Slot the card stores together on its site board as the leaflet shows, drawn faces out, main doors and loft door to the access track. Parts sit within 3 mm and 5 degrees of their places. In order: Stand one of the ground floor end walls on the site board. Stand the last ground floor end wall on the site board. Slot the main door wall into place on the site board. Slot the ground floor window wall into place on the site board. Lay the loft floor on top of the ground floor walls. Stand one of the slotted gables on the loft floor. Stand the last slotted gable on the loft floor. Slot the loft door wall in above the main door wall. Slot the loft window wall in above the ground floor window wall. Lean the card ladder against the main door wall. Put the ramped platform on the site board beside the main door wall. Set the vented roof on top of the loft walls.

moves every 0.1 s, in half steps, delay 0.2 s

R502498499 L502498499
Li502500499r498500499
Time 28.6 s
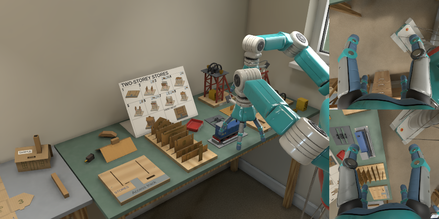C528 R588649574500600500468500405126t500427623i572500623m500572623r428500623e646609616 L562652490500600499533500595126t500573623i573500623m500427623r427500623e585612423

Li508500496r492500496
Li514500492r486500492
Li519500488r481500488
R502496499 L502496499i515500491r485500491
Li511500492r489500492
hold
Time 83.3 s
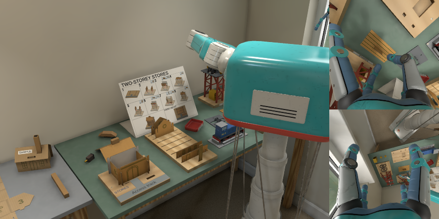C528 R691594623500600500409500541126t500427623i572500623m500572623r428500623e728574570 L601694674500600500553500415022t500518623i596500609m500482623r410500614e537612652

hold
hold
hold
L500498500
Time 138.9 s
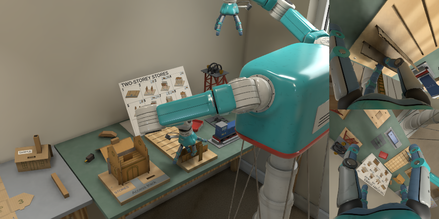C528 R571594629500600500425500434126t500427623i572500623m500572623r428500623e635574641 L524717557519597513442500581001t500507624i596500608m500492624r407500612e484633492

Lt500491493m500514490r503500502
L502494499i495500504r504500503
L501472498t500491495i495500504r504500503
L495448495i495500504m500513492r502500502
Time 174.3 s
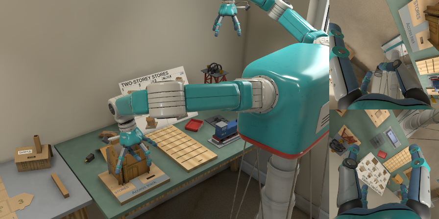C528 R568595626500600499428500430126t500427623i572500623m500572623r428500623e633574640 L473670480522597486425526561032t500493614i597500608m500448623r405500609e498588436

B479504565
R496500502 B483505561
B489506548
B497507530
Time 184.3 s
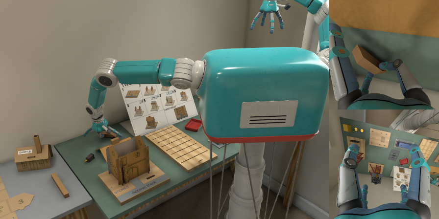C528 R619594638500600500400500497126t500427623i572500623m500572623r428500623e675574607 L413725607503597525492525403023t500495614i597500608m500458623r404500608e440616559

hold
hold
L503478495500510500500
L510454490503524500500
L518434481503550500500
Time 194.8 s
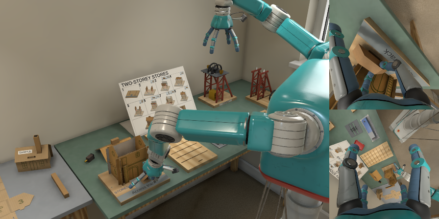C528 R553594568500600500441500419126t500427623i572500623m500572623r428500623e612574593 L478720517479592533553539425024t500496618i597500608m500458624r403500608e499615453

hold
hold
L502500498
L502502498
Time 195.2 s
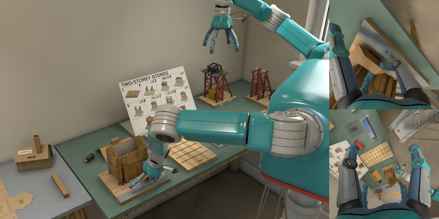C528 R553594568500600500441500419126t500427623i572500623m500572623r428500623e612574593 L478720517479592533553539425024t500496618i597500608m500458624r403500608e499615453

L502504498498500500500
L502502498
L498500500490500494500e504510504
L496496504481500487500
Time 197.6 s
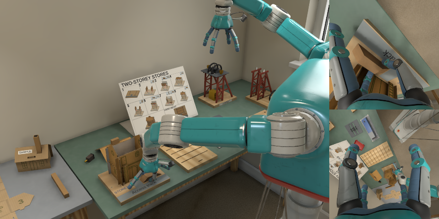C528 R553594567500600500441500419126t500427623i572500623m500572623r428500623e612574593 L478722517495599511558512419035t500502622i597500608m500453624r401500606e503625459

Lt500499499m500503500
Lt500502501m500504501
Lt500503502
Lm500500501
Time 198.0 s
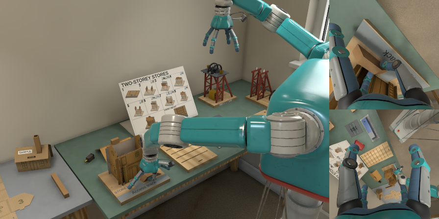C528 R553594568500600500441500419126t500427623i572500623m500572623r428500623e612574593 L478723517495599511558512419028t500496618i597500608m500455623r401500606e503625459

hold
L502492498t500502501m500497499
L502476498500502498500t500504502
L506460494t500505502
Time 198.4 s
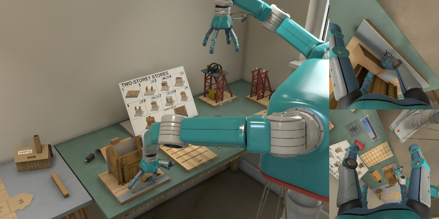C528 R553594568500600500441500419126t500427623i572500623m500572623r428500623e612574593 L478723518495599511558512419029t500499620i597500608m500457624r401500606e504625459

L511450486m500498500
L517452477
L515462479
L511476486t500501500
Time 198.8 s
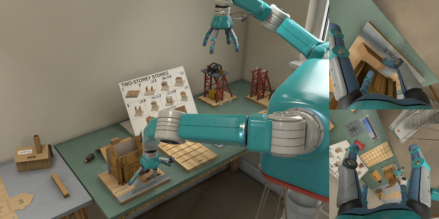C528 R553594568500600500441500419126t500427623i572500623m500572623r428500623e612574593 L479716516496599511557512419036t500504622i597500608m500455623r401500606e501619456

L506486492
L502494496
hold
hold
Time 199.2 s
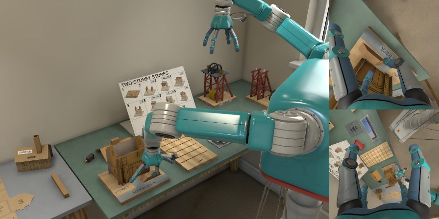C528 R553594568500600500441500419126t500427623i572500623m500572623r428500623e612574593 L481711513495599511557512419038t500505622i597500608m500454623r401500606e498612452

hold
L498476494500496500500t500506501m500502500r503500503
L493450486498492500500t500519501m500511500
L489422476498488498500m500512500
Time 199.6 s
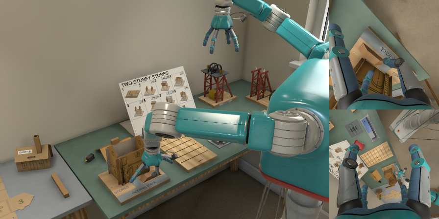C528 R553594568500600500441500419126t500427623i572500623m500572623r428500623e612574593 L481711513496599511557512419038t500505622i597500608m500454623r401500606e498612452

L485410465498486498500m500512500r501500501
L472416445496484498500m500513500
L463432427496482498500t500501500m500507500e490446440
L461432424496482498500t500495498i498500502m500507498r501500501e493448438
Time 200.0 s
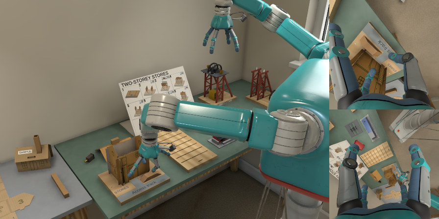C528 R553594568500600500441500419126t500427623i572500623m500572623r428500623e612574593 L479699510496599510562510422045t500522623i597500608m500463623r404500608e496601446

L465424429496484498500t500499500i500500501m500504499r501500500e497452436
L474426443496488498500t500497499m500507498e502458444
L478434455498490498500t500492497i498500502m500515495r502500502e504464456
L485452469498492498500t500501500i500500499m500500501r498500498
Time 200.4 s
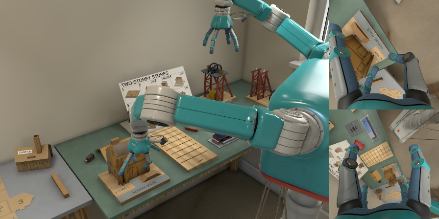C528 R553594568500600500441500419126t500427623i572500623m500572623r428500623e612574593 L470682494496600506573507432035t500521622i596500609m500473622r404500609e494590433

L489468478498494498500t500496499i499500500m500507498r498500498
L496482488t500507502i502500498m500495503r497500497
Lt500505502r497500497
Li503500497m500495502r498500498
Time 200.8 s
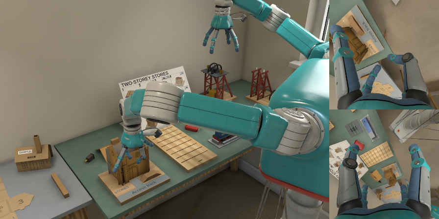C528 R553594568500600500441500419126t500427623i572500623m500572623r428500623e612574593 L467671486497600504577505436026t500519621i594500611m500480621r407500611e495584425

Li503500497
Li503500497
Lr498500498
Lr498500498 B502500496
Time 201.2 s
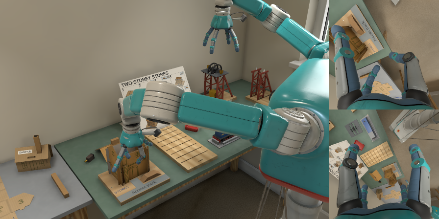C528 R553594568500600500441500419126t500427623i572500623m500572623r428500623e612574593 L466671486497600504577505436033t500524623i593500611m500477623r408500612e495584425

Lr498500498 B509500487
B518500472
R498500504 L498500504 B527499456
L499500508r496500497 B535497443
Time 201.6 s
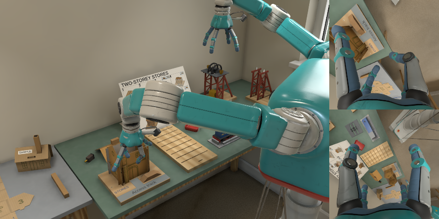C528 R553594568500600500441500420126t500427623i572500623m500572623r428500623e612574594 L466670486497600504577505436034t500524623i593500612m500476623r409500613e494584427

R500500504 B543496435
B547494435
R500498502 Lr497500497 B550492437
Lr497500497 B551490441
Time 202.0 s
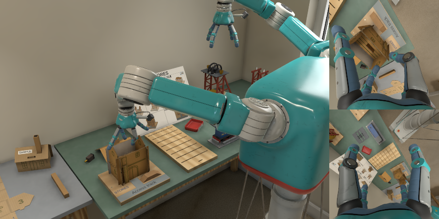C528 R558594587500600500428500431126t500427623i572500623m500572623r428500623e621574602 L458670522498600505565505424034t500524623i593500611m500476623r408500613e476584457

R503498501 Lr497500497 B549489450
B545487456
B540485465
B533483476
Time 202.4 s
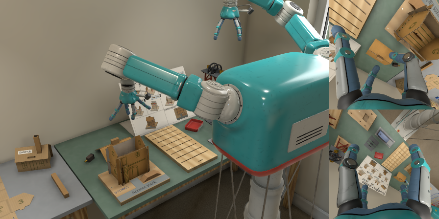C528 R569594612500600500413500450126t500427623i572500623m500572623r428500623e634574612 L457671572499600505545505411034t500524623i593500611m500476623r407500612e459584505

R501496495 B525482489
L500494493 B516481503
R500494490 L500494490 B507479515
hold
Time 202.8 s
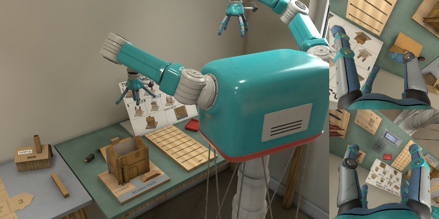C528 R577594626500600500407500462126t500427623i572500623m500572623r428500623e641574617 L460671602500600505532505406034t500524623i593500611m500476623r407500611e453584536

hold
hold
hold
L500498500
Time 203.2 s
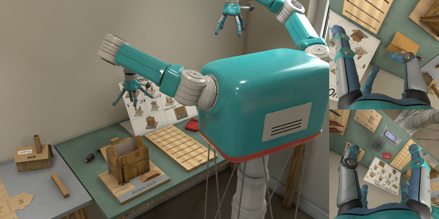C528 R573594626500600500409500459126t500427623i572500623m500572623r428500623e637574620 L457670598499600505535505407034t500524623i593500611m500476623r407500611e452584532

hold
hold
hold
hold
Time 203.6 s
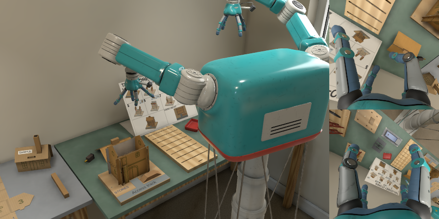C528 R574594627500600500408500461126t500427623i572500623m500572623r428500623e639574619 L458671600499600505534505406034t500524623i593500611m500476623r407500611e452584533

L490526492500496500500 B500500500
L479552483498490501500
L464572466497484499500
R499496498 L437580455496478498500
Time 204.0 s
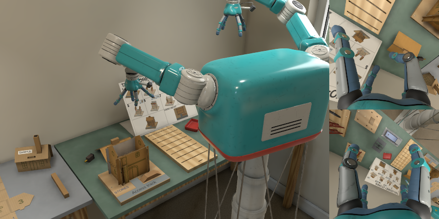C528 R574594627500600500408500461126t500427623i572500623m500572623r428500623e639574618 L458673600499600505535505406034t500524623i593500611m500476623r407500611e452585533

R493500504 L416584445494476499500
L412576438496476501500e479544475
R502494492 L426568441497480499500e484544479
R505494492 L443564456499484498500e490550492
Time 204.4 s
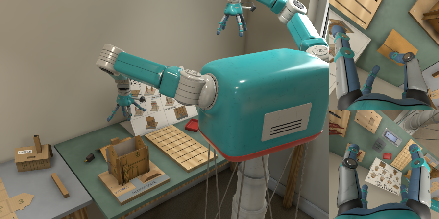C528 R574594627500600500408500461126t500427623i572500623m500572623r428500623e639574618 L446690592500600501548501412034t500524623i593500611m500476623r407500611e448595531

L464556478497490499500
R501500502 L486542493498496501500
L499520498
R507496496 L502504499
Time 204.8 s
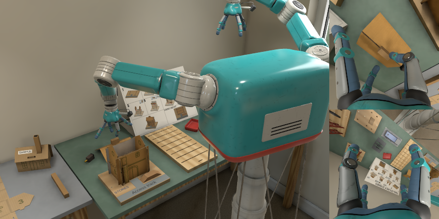C528 R574594627500600500408500461126t500427623i572500623m500572623r428500623e638574619 L432704582500600499558499419034t500524623i593500611m500476623r407500611e446604529

R504496495 L502498499
hold
hold
hold
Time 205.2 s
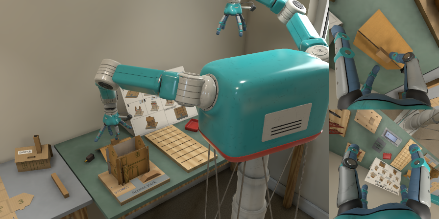C528 R574594627500600500408500461126t500427623i572500623m500572623r428500623e639574619 L432707582500600499559500419034t500524623i593500611m500476623r407500611e446607529

L503512498t500495500m500504500
R502496496 L506526498m500505500
L504528500t500494500
L502520499t500494500m500505500
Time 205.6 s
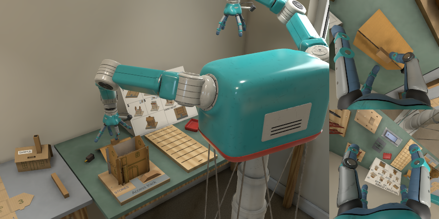C528 R574594627500600500408500461126t500427623i572500623m500572623r428500623e638574619 L432709582500600499559499419033t500523623i593500611m500477623r407500611e446607529

L502510499t500495500m500505500
Lt500494500m500505500
Lt500494500m500505500
Lt500494500m500505500
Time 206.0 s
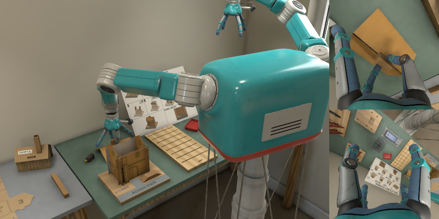C528 R574594627500600500408500461126t500427623i572500623m500572623r428500623e639574619 L433714582500600499559499419021t500516623i593500611m500482623r407500611e447611531

Lt500498499m500502499
Lt500496497i502500498m500507496r498500498
Lt500492495i499500500m500512493r501500500
Lt500491494i497500503m500514492r504500503
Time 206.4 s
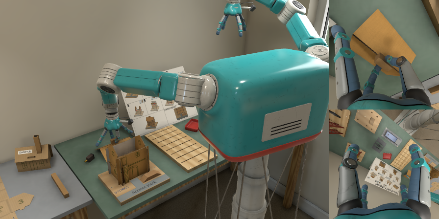C528 R574594627500600500408500461126t500427623i572500623m500572623r428500623e639574619 L433714582500600499559499419013t500511624i593500611m500485624r407500611e447611531

L501494497t500491495i496500503m500513493r505500504
L501472494i496500503r503500503
L503446491r502500501
L509418480i496500503
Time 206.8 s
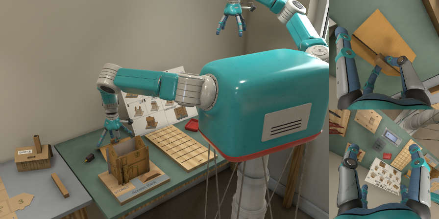C528 R574594627500600500408500461126t500427623i572500623m500572623r428500623e639574619 L433714582500600499559499419011t500511623i590500614m500486622r411500615e447611531

L514398470500502500500i498500502r503500502
L515386464r505500503e486412442
L515384464e491420439
L516384461e495428434
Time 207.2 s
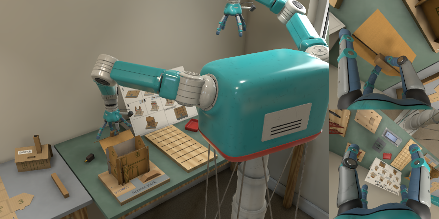C528 R574594627500600500408500461126t500427623i572500623m500572623r428500623e639574619 L434701579500600499559500419011t500511623i586500617m500486622r415500617e444598523

L518390455e497440426
L526400438i501500499r502500501e499450413
L533420419e499466398
L542448404e497492385
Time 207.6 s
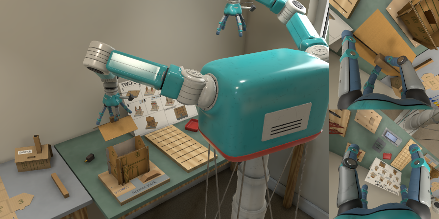C528 R574594627500600500408500461126t500427623i572500623m500572623r428500623e639574619 L437674571499600500558500419011t500511623i583500619m500486622r419500620e443583509

L546472394
L547492391
L545504397
L536524420499502498500
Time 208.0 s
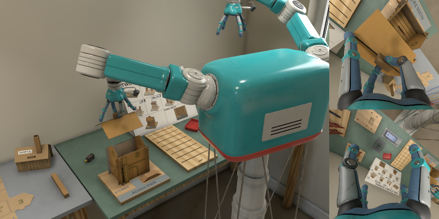C528 R574594627500600500408500461126t500427623i572500623m500572623r428500623e639574619 L446662551499600500558500419011t500511623i581500620m500486622r421500620e443580485

L524542449
L511542476
L505532492
L502518499r502500501
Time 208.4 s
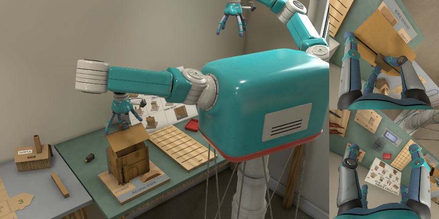C528 R575594627500600500408500461126t500427623i572500623m500572623r428500623e639574619 L453667534499600500558500418011t500511623i580500620m500486622r421500620e445584469

L499506498
L499500498
hold
hold
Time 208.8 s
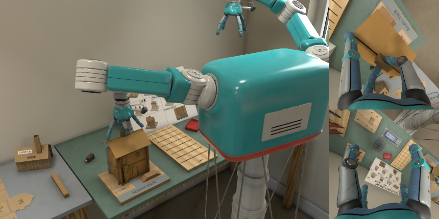C528 R574594627500600500408500461126t500427623i572500623m500572623r428500623e639574619 L454672533500600499558500418011t500511623i580500620m500486622r422500621e444584471

hold
hold
L502498499
L502502499
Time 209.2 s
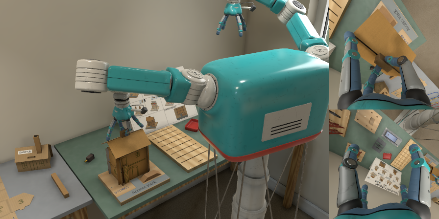C528 R574594627500600500408500461126t500427623i572500623m500572623r428500623e639574619 L453672533500600499558500418011t500511623i580500620m500486622r422500621e444584471

L502506499
L503510498
L503510498
L503508498498500501500
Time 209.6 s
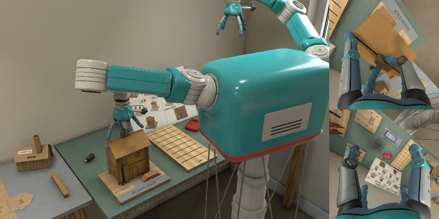C528 R575594627500600500408500461126t500427623i572500623m500572623r428500623e639574619 L454673534500600499558500418011t500511623i580500620m500486622r422500621e444584471

L502508499
L502510499
L500510500
L500508500
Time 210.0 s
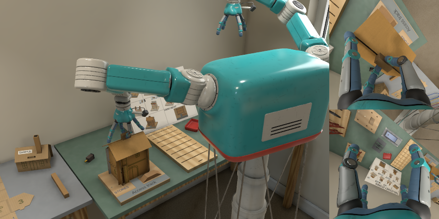C528 R575594627500600500408500461126t500427623i572500623m500572623r428500623e639574619 L454676533499600499558499418011t500511623i580500620m500486622r422500621e443584473

L502508499
L501504497
L502498499
L499498498
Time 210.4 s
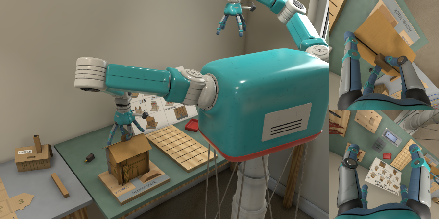C528 R574594627500600500408500461126t500427623i572500623m500572623r428500623e639574619 L454678534499600499558499418011t500511623i580500620m500487622r422500621e443585475

hold
hold
hold
hold
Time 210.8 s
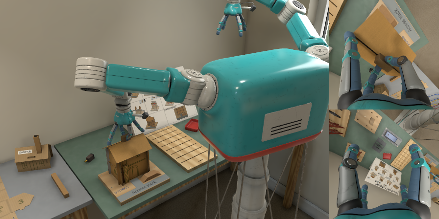C528 R575594627500600500408500461126t500427623i572500623m500572623r428500623e639574619 L454678534499600499558499418011t500511623i580500620m500487622r422500621e443585475

Lm500512495
Lt500496498i502500499m500506498
L501496497t500501500i501500500m500500499
Lt500502500m500499500
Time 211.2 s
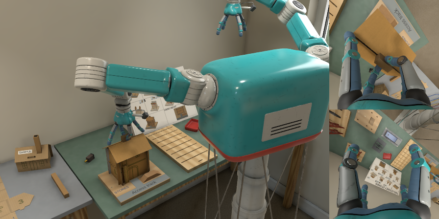C528 R575594627500600500408500461126t500427623i572500623m500572623r428500623e639574619 L454678534499600499558499418011t500511623i580500620m500487622r422500621e443585475

L502492499t500503500m500497500
L502476499t500503500m500496500
L502458499t500510500i505500497m500491500r494500497
L506438498t500517500i509500494m500483500r489500493
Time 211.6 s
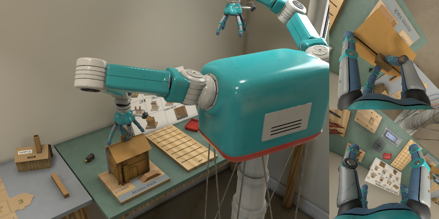C528 R574594627500600500408500461126t500427623i572500623m500572623r428500623e639574619 L454678533499600498558499418015t500513623i581500620m500485623r422500621e443585474

L508422497t500517500i507500495r486500491
L512418497i509500493r488500492
L515422497i508500494r491500493
L512438497i507500494
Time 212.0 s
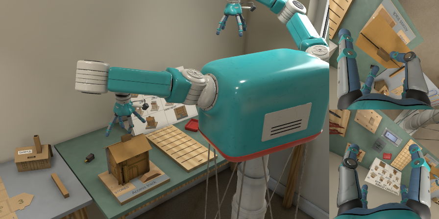C528 R574594627500600500408500461126t500427623i572500623m500572623r428500623e639574619 L455666533499600499558499418044t500529623i587500616m500471623r413500616e445584468

L508458497r497500497
L503478498i502500498r497500497
hold
Li502500498r498500498
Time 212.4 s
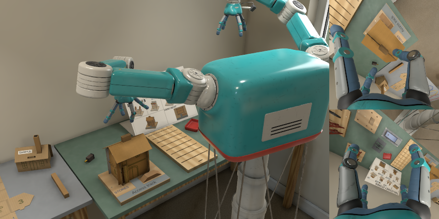C528 R575594627500600500408500461126t500427623i572500623m500572623r428500623e639574619 L457653533499600499558499418053t500534623i594500611m500467623r406500611e447584464

hold
hold
Li502500498r498500498
hold
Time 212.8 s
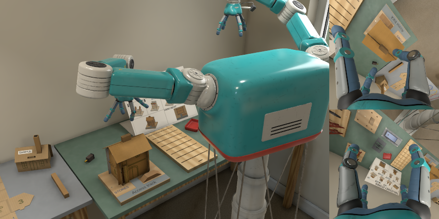C528 R575594627500600500408500461126t500427623i572500623m500572623r428500623e639574619 L457652533499600499558499418053t500534623i593500612m500467623r407500611e447584464

L500500500i502500498
Li502500498r498500498
Li502500498
Lr498500498
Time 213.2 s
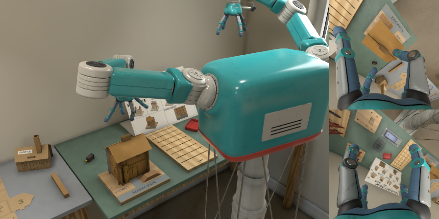C528 R575594627500600500408500461126t500427623i572500623m500572623r428500623e639574619 L457652533499600499558499418053t500534623i591500613m500467623r408500612e447584464

Lr498500498
Li504500497
hold
hold
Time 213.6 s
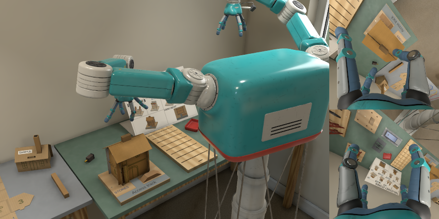C528 R575594627500600500408500461126t500427623i572500623m500572623r428500623e639574619 L457652533499600499558499418053t500534623i590500614m500467623r409500613e447584464

Li503500497r496500497
Li503500497
Li503500497
Lr497500497
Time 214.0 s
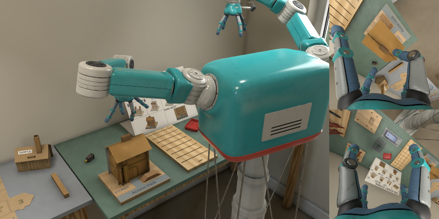C528 R575594627500600500408500461126t500427623i572500623m500572623r428500623e639574619 L457652533499600499558499418053t500534623i593500611m500467623r410500614e447584464

Lr497500497
Lr497500497
Lr498500498
hold
